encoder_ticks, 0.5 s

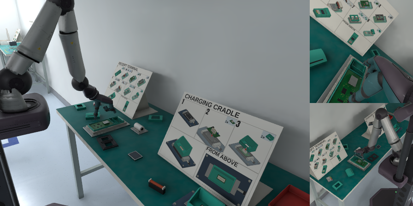R joints -5 36 10 135 15 -31 -11, 431 102 79, 3 2 -100, 99 13 3, 67, tips 17 -8 124, 15 104 124, 6 44 74, -10 40 66, -21 39 60. Torso joints 679. Base. Camera 93 -976 583, 48 80 -37, 86 -51 0
1991,2463,2165,3583,2215,1693,1920,67,17,-8,124,15,104,124,6,44,74,-10,40,66,-21,39,60,679,0,0,2048

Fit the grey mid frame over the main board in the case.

2007,2426,2158,3640,2198,1624,1926,57,15,-2,124,15,98,126,6,44,74,-10,40,66,-22,39,59,679,0,0,2048
